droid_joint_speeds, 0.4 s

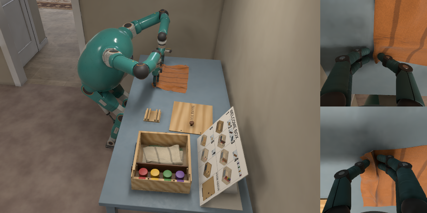R joints 120 77 -81 137 97 -81 -2, 374 -162 17, 1 0 -100, 3 100 0, 17, tips 0 -17 145, 12 15 146, -12 17 146. L joints 128 70 -89 134 -81 79 0, 377 139 18, 0 3 -100, 0 -100 -3, 17, tips 0 17 145, 12 -16 147, -12 -16 146. Torso joints 328. Base. Camera 570 -1727 1090, -8 77 -63, 99 13 4

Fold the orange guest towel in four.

[-0.01, 0.03, 0.00, 0.01, 0.00, 0.00, -0.03, 0.68, 0.000, -0.015, -0.001, 0.000, 0.016, -0.001, 0.000, 0.014, -0.002, -0.01, 0.04, 0.00, 0.01, 0.00, 0.00, -0.03, 0.73, 0.000, 0.015, 0.001, 0.000, -0.009, 0.000, 0.000, -0.011, 0.000, 0.000, 0.000, 0.000, 0.000]
